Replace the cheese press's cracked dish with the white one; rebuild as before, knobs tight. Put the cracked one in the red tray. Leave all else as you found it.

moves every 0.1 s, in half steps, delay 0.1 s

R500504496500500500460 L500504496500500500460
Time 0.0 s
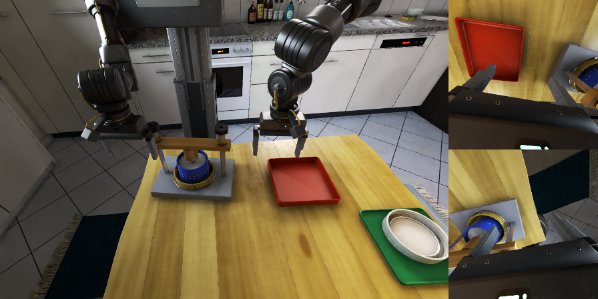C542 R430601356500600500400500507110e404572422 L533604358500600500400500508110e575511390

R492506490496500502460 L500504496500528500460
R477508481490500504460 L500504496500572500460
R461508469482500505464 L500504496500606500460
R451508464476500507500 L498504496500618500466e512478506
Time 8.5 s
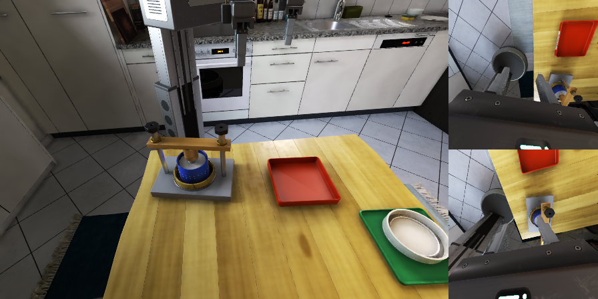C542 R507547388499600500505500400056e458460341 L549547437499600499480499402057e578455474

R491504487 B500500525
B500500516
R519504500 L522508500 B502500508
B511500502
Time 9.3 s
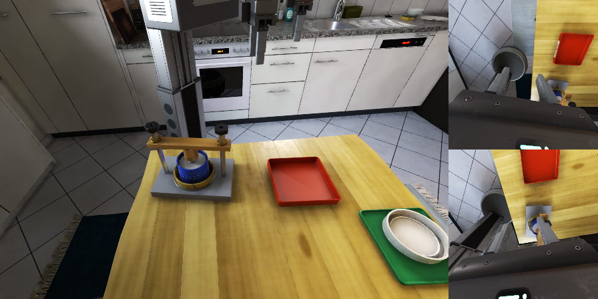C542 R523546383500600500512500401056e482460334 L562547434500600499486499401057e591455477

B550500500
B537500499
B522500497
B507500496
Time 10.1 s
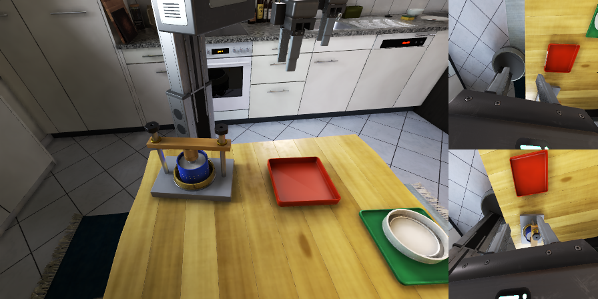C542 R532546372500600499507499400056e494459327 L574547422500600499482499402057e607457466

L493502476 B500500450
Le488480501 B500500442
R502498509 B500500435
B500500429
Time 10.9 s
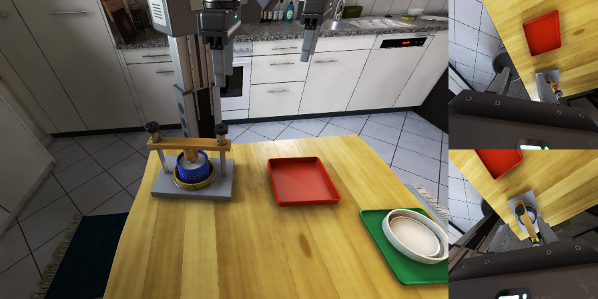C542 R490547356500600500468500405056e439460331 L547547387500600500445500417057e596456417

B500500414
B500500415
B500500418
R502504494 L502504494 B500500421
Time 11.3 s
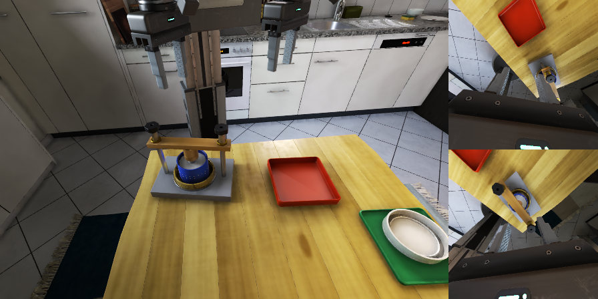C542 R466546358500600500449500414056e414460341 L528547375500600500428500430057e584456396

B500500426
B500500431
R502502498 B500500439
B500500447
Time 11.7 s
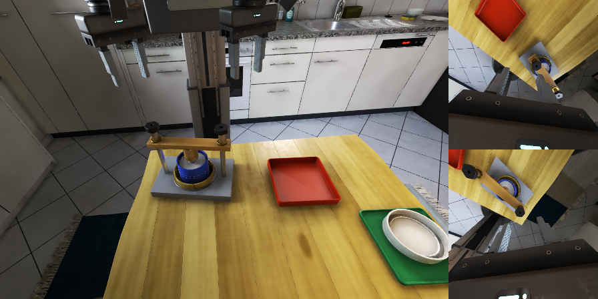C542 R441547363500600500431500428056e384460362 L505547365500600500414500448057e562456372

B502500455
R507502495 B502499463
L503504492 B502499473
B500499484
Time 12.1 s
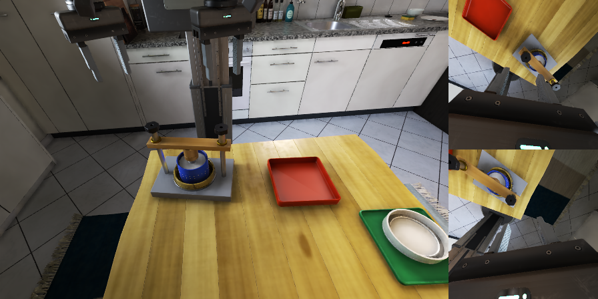C542 R430547367500600500423500436056e373460372 L495547363500600500409500458057e551456362

R502502496500498500500 L502502496
L502502500500498500500
hold
hold
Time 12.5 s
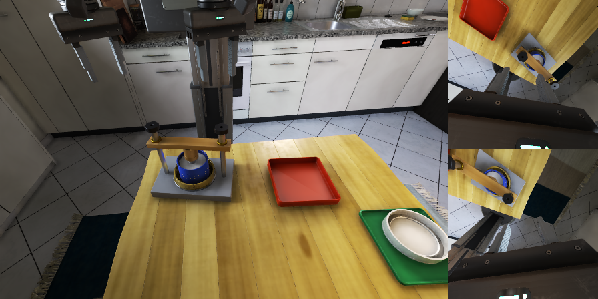C542 R429546368500600499423500436056e372460373 L494547363500600500409500458057e550456362

hold
hold
R500504494
hold
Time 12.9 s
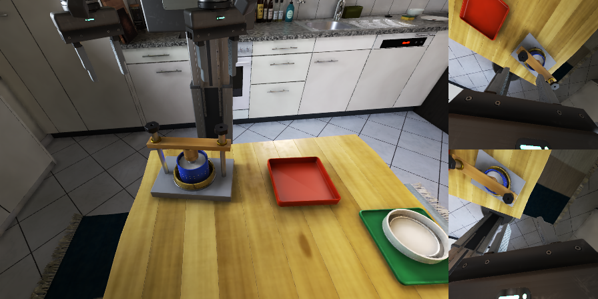C542 R429547368500600500423500436056e372460373 L494547363500600500409500458057e550456362

hold
hold
hold
R498506494 L500506494 B500500500
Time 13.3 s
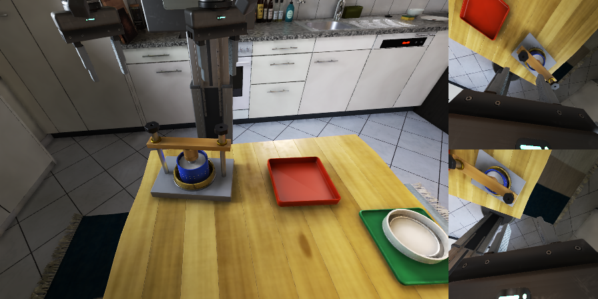C542 R429547368500600500423500436056e372460373 L494547363500600500409500458057e550456362

R498514496e496498508 L500514496e502498506
R500528496e496512508 L500528496e502512506
R502542496e498526506 L500542496e500526506
R502554496e500536504 L500554496e498536504
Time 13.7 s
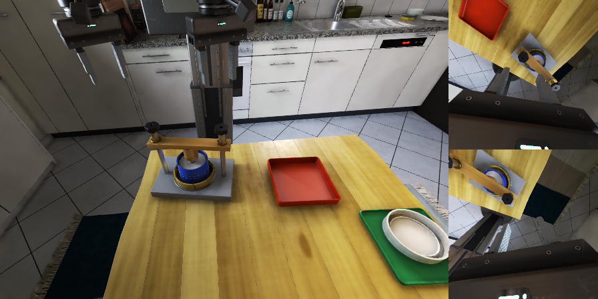C542 R429550368500600500423500436056e372462373 L494550363500600500409500458057e551458362

R500560496e498540502 L498560496e498540502
R500552496e498536504 L498552496e498536504
R500546494e498530506 L498546496e500530506
R502544496e498528508 L498544498e500528506
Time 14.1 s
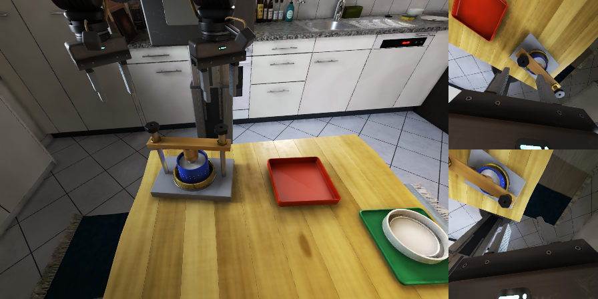C542 R429561368500600500423500436056e372474373 L494561363500600500409500458057e550470361

R502544498e498530508 L500544498e500530506
R502546496e498532506 L500546496e500530506
R500546496e498532506 L500546496e500530506
R500546496e498530506 L498546496e500530506
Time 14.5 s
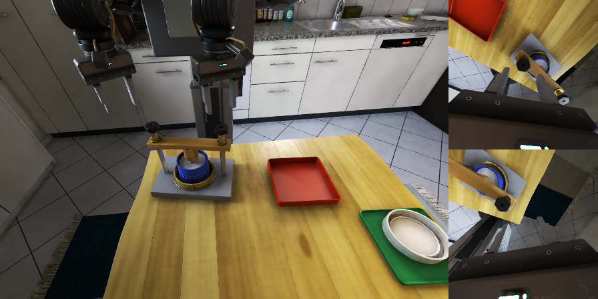C542 R429570368500600500423500436056e372483373 L494570363500600500409500458057e550478361

R500542496e498528508 L498542496e500528506
R502536496e498522510 L500536496e502524510
R502522496e498508512 L500522496e502510510
Re498496510
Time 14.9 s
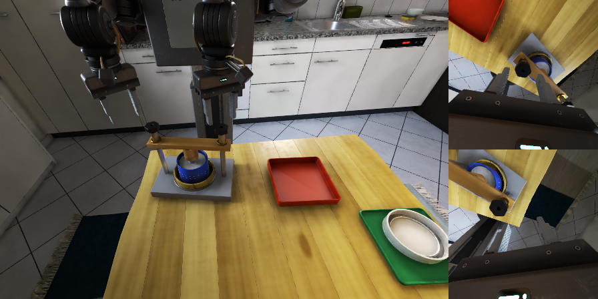C542 R429576368500600500423500436056e372489373 L494577363500600500409500458057e551485362

hold
hold
hold
R514500496500506500500e514470506 L496508498
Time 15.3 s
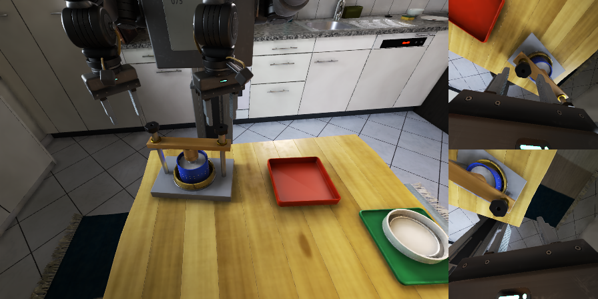C542 R429576368500600500423500436056e372489373 L494576363500600500409500458057e551485362

R530496496500512500500e534456504 L494514500
R552496499500522500500e554458495 L496520500
R566504499502528500500e562476485 L500522500
R562518499502530500500 L500526498502502502500
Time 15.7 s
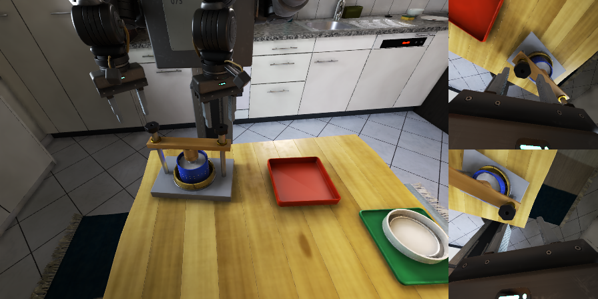C542 R437575368500600500415499447056e381485371 L493579363500600500409500458057e550487361

R546534499502526500500 L500530498
R524542498500518498500 L498530496
R510544496500510498500 L496528496
R502540496 L496526498
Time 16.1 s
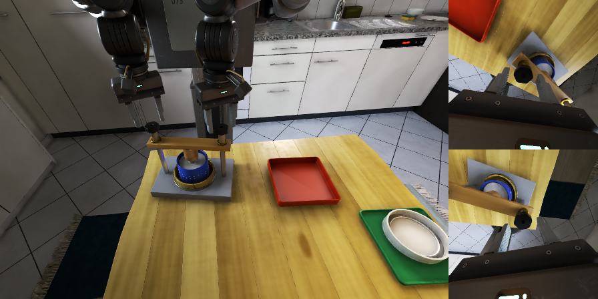C542 R444581368500600500409500458056e388488368 L494583363500600500409500459057e550490360

R500536498 L498522498
R500522498
L500508496
R500504496
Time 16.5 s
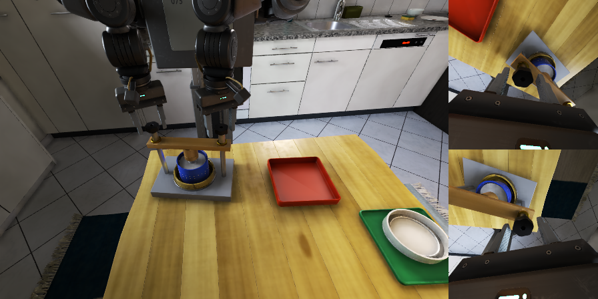C542 R444586369500600500409500459056e388493366 L493586363500600500409500459057e549493359

hold
hold
hold
hold
hold
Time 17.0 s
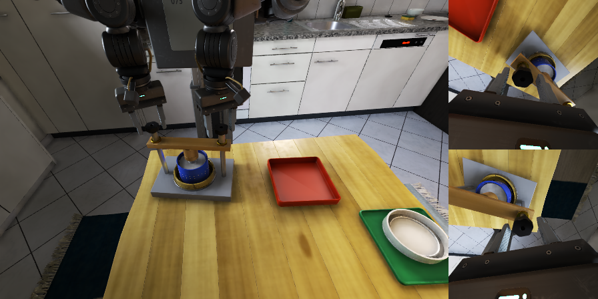C542 R444587369500600500409500459056e388493365 L493587363500600500409500459057e549493359

hold
R502502496 L500502498
hold
L502504496
hold
R502504498 L500504496
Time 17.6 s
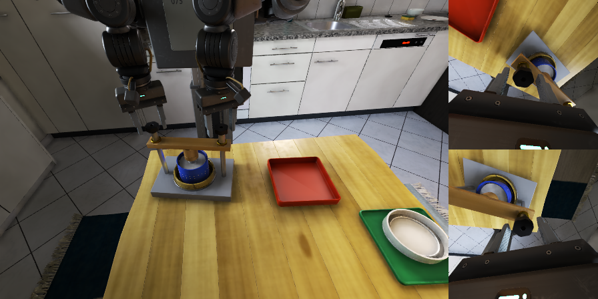C542 R444586368500600500409500459056e388493365 L494587364500600500409500459057e549493359

hold
R502504496
R502506494 L500504496
R502508494500500500468 L500504496498500498468
R502506496
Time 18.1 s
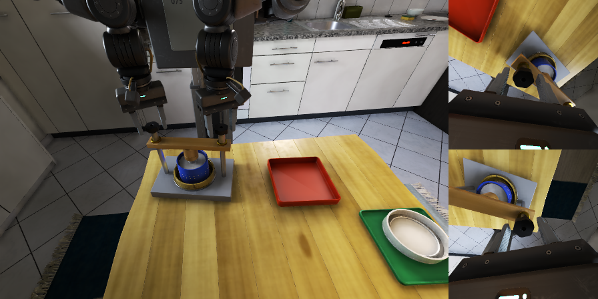C542 R444587368500600500409500459056e388494365 L494587363500600500409500459057e549493359

L498504496500500500500
hold
hold
hold
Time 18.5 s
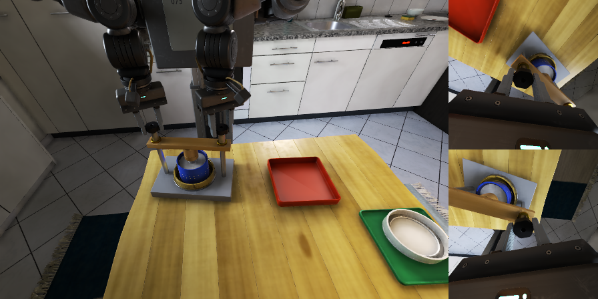C542 R444587368500600500409500459037e389494365 L494587363500600500409500459037e549493359

R502502498500494500500 L500504498500496500500
R502502498500486500500 L500504498500486500500
R502502498500482500500 L500504498500482500500
hold
hold
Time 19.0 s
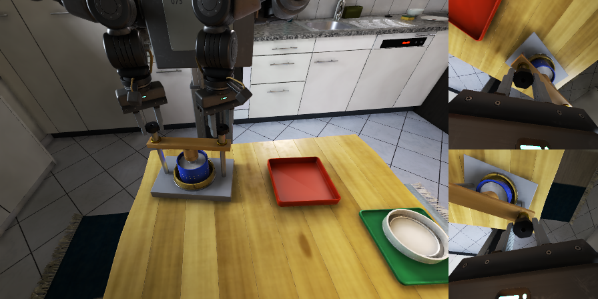C542 R444587368500600500412500452037e389494365 L494587363500600500412500452037e549493359

hold
R502502498500454500500 L500504498500458500500
R502502498500408500500 L500504498500416500500
R502502498500378500500 L500504498500390500500
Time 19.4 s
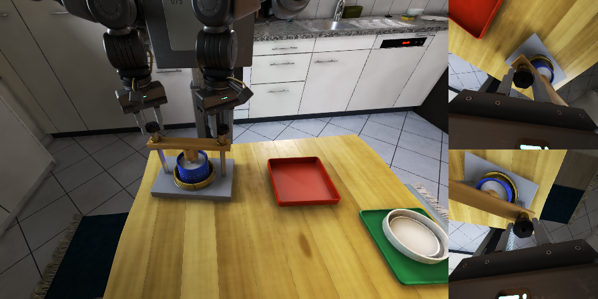C542 R444587368500600500422500437037e388494365 L494587363500600500421500438037e549494358

R502502498500376502500e508482504 L500504498500388500500e502494502
R502502498500378502500 L500504496500388500500
R502502498500378502500 L500504496500388500500
R502502498500378500500e508480506 L500504496500390500500
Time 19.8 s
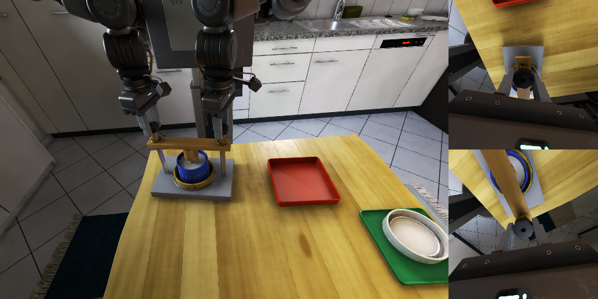C542 R444587368500600500484500401037e389494365 L494587363501600500476500403037e550495358

R502502498500376500500 L500504496500388500500e494474508
R502502498500378500500 L500502496500388500500
R502502498500378500500 L500502496500388500500
R502502498500378500500e508480504 L500502496498390500500e502494504
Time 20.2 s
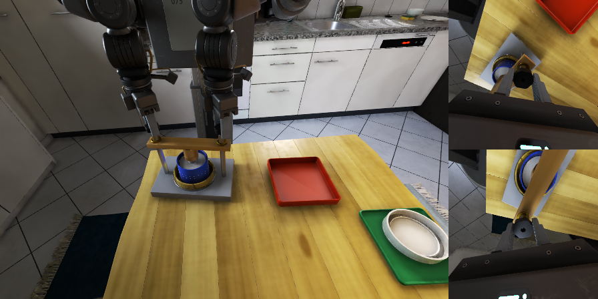C542 R444587368500600500570500428037e389493366 L494587363500600500557500418037e550495358

R502502498500378500500 L500502496498390500500
R502502498500378500500 L500502496498390500500
R502502498500380500500 L500502496498390500500e500494502
R502502498500378500500 L500502496498390500500e494472508
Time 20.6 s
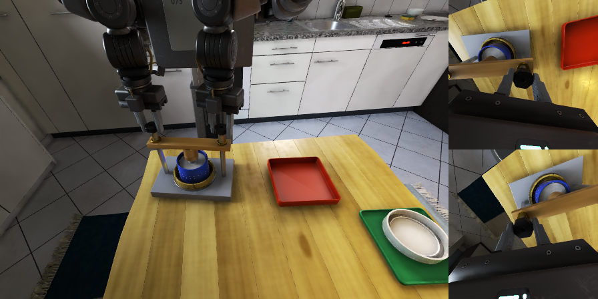C542 R444587368500600500600500502037e389492366 L494587363500600500598500478037e550497358

R502502498500376500500 L500502496500388500500e492468510
R504502498500376500500 L500502496500388500500
R504502498500378500500e508478506 L500502496500390500500
R504502498500378500500 L500502496500390500500
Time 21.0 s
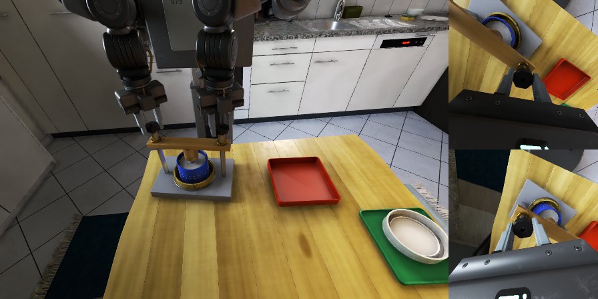C542 R444587368500600500573500568037e389491366 L494587363500600500591500542037e550495358

R504502498500378500500 L500502496500388500500
R504502498500378500500e506480506 L500502496500388500500e496488504
R504502498500378500500 L500502496500388500500e490468510
R504502498500376500500 L500502496500388500500
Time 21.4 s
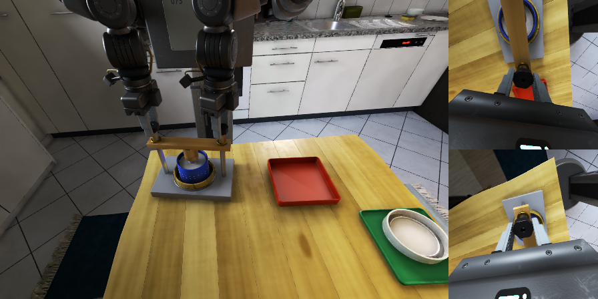C542 R444587368500600500500500600037e390490366 L494587363500600500538500593037e550497358

R504502498500376500500 L500502496500388500500e496482506
R504502498500376500500 L500502496500388500500
R504502498500378500500e506482506 L500502496500390500500
R504502498500378500500 L500502496500390500500
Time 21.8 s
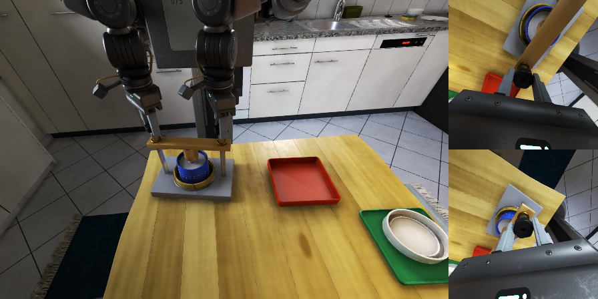C542 R444587368500600500419500559037e391489366 L494587363500600500455500589037e550496358

R504502498500386500510 L500502496500396500510
R504502498500424500500e506482506 L500502498500430500500
R504502498500468500500 L500502498500470500500
R502502498 L500504498
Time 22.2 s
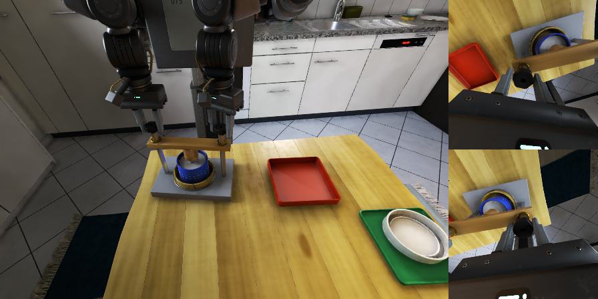C542 R444587368500600500400500500046e391488367 L494586363500600500413500550047e551497358

R500502496500500500500
hold
hold
hold
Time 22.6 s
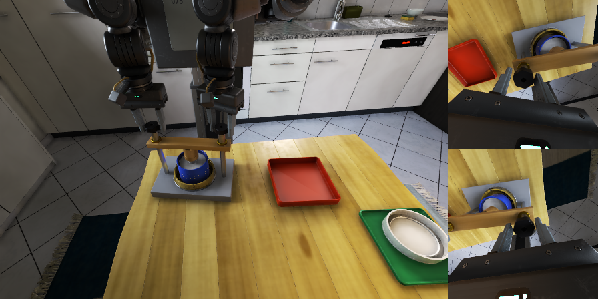C542 R444587368500600500400500499047e391488367 L494587363500600500413500549047e550497358

hold
R502504498500546500500 L500502498500546500500e496480506
R502504498500592500500 L500502498500592500500
R500504496500620500500e500490504 L498502496500622500500e494472508
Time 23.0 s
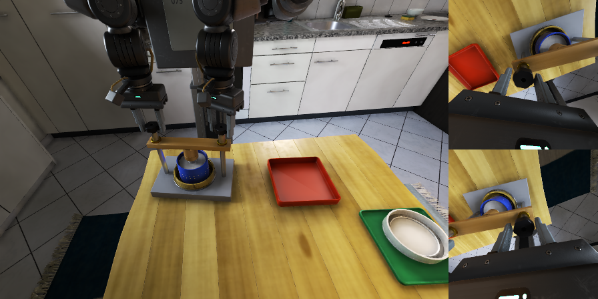C542 R444587368500600500404500527047e391489366 L494587363500600500431500572047e550496358

R500502496500622500500 L498504496500622500500
R500502496500622500500 L498504496500622500500
R502502498500624500500e500490504 L500504498500624498500e494474508
R502504496500622498500 L500502496500622498500
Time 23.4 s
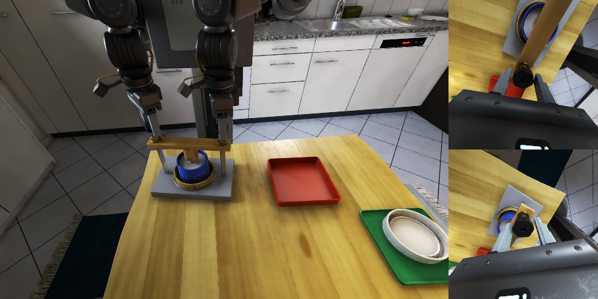C542 R444587368499600500455500589047e391490366 L494587363500600500507500600047e550494359

R502504496500622500500 L500502496500622500500
R500504496500624500500e500488504 L498502498502622500500e496474508
R500502496500622500500 L498504496502622500500
R500502496500622500500 L500502496500622500500
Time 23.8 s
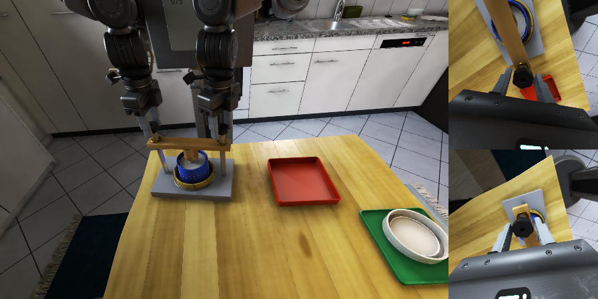C542 R444587368500600500536500593047e390490366 L494587363500600500578500562047e549492359

R500502498500622500500 L500502496500622500500
R500502496500624500500e502488504 L498502496500624500500e492472510
R502502496500622500500 L498504496500622500500
R502504496500622500500 L498504498500622500500
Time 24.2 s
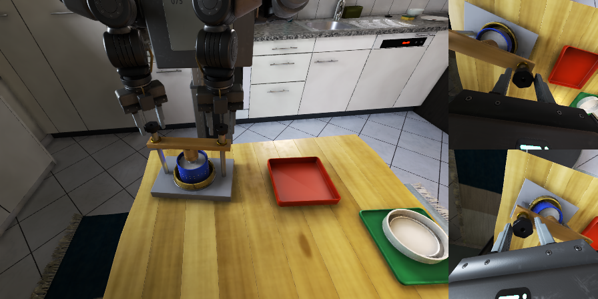C542 R444587368500600500593500536047e390491366 L494587363500600500599500484047e548489360

R502504498500622500500e502490504 L500502498500622500500e494474510
R502504498500624500500 L500502496500624500500
R500502498500622500500 L500502496500622500500
R500502496500622500500 L500504498500622500500e496476510
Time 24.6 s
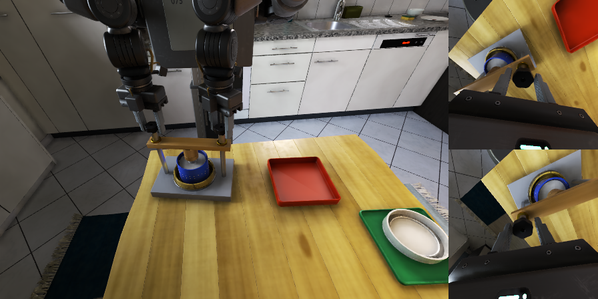C542 R444587368500600500594500465047e390492366 L494587363500600500563500422047e547488361

R500502496500622500500 L498502498500622500500
R502504496500622500500e506486504 L498502498502622500500
R502504498500624500500 L500504496502624498500
R502502496500622500500 L500504496500622500500e492474512
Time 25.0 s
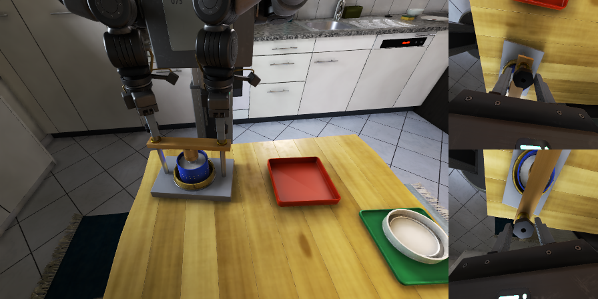C542 R444587368500600500528500404047e389493365 L494587363500600500476500403047e546485362

R500502496500624500500 L500504496500624500500
R500502496500624500500 L500502496500622500500
R500504496500624500500e500490504 L498502498502624500500e490472514
R500504496500622500500 L498502496500622500500
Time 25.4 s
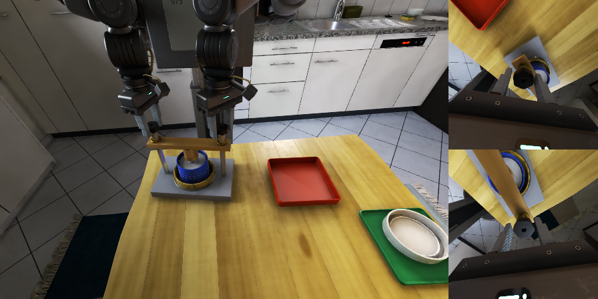C542 R444587368499600500457499410047e389494365 L494587363500600500417500444047e545484362

R502504498500614500500 L500504498500616500500
R502502498500578498500 L500502498500578500500
hold
hold
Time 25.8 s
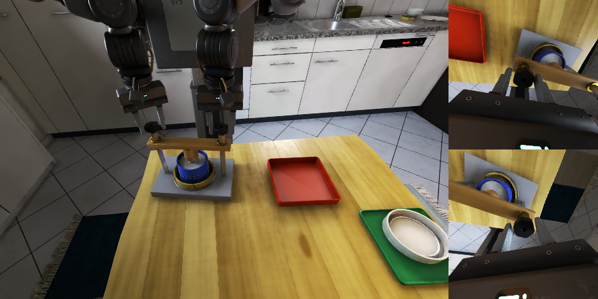C542 R444587368500600500411500455047e388495365 L494586363500600500400500506047e543481364

R500504496502500500484 L498504496500500500484
hold
hold
hold
